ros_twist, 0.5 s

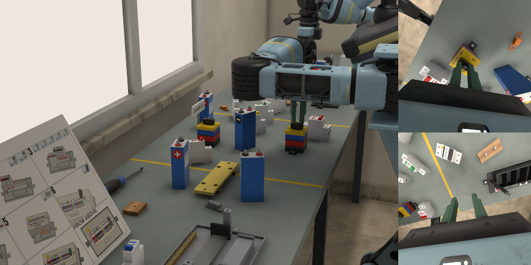R 387 -411 1062, 0 1 -100, -8 -100 -1, 33. L 338 -51 958, 1 0 -100, 90 44 1, 15. Base. Camera 23 1484 1470, 36 -87 -34, -93 -38 -2

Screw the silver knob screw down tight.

right_twist: {linear: {x: 0.000, y: 0.000, z: 0.000}, angular: {x: 0.00, y: 0.00, z: 0.00}}
right_gripper: {position: 0.033}
left_twist: {linear: {x: 0.000, y: 0.000, z: 0.000}, angular: {x: 0.00, y: -0.01, z: 2.08}}
left_gripper: {position: 0.015}
cmd_vel: {linear: {x: 0.000, y: 0.000}, angular: {z: 0.000}}
